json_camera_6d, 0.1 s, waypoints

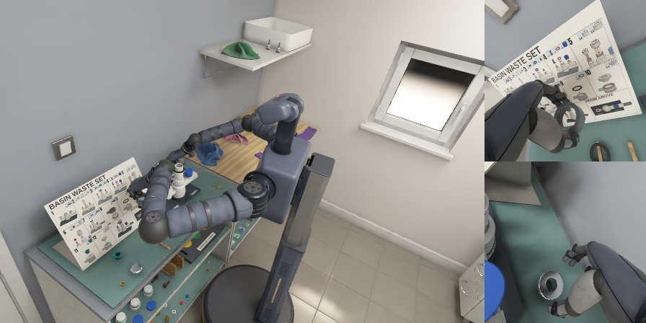R -379 47 1673, -14 81 57, -98 -4 -19, 73, tips 15 3 124, 24 91 125, 6 91 125, -10 40 66, -22 39 60. L -427 155 1281, -15 81 56, 97 23 -9, 49, tips 15 -15 124, 23 -79 126, 6 -79 125, -10 -43 56, -22 -42 51. Base. Camera 1131, 14 -81 -57
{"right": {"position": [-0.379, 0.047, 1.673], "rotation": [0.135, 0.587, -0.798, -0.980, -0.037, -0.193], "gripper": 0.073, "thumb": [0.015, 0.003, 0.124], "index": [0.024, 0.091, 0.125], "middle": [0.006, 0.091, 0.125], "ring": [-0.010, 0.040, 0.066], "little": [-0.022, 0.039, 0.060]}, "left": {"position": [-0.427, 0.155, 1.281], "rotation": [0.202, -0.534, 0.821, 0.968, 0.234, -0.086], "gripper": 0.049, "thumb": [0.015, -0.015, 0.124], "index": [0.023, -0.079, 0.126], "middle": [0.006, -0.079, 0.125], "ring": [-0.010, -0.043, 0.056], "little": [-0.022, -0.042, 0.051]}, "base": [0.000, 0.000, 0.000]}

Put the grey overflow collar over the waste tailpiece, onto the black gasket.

{"right": {"position": [-0.379, 0.047, 1.673], "rotation": [0.135, 0.588, -0.798, -0.980, -0.037, -0.194], "gripper": 0.074, "thumb": [0.015, 0.003, 0.124], "index": [0.024, 0.091, 0.126], "middle": [0.006, 0.091, 0.125], "ring": [-0.010, 0.040, 0.066], "little": [-0.022, 0.039, 0.060]}, "left": {"position": [-0.371, 0.073, 1.346], "rotation": [0.482, -0.444, 0.755, 0.865, 0.377, -0.330], "gripper": 0.035, "thumb": [0.016, -0.029, 0.123], "index": [0.023, -0.072, 0.125], "middle": [0.006, -0.072, 0.124], "ring": [-0.010, -0.044, 0.055], "little": [-0.021, -0.040, 0.052]}, "base": [0.000, 0.000, 0.001]}
